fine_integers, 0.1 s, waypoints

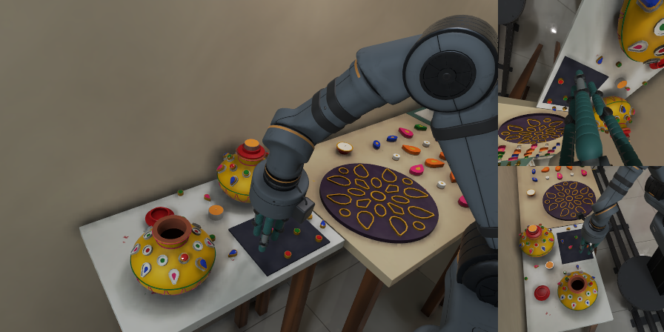R 481 -23 837, 19 -8 -98, 30 95 -2, 30. Base. Camera 69 353 1426, 64 -49 -59, -56 -82 7
48101,-2305,83748,4482,29070,-773,2968,0,0,0

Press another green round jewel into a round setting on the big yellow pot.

48438,-4423,83188,5687,29168,-661,2969,-1,23,0
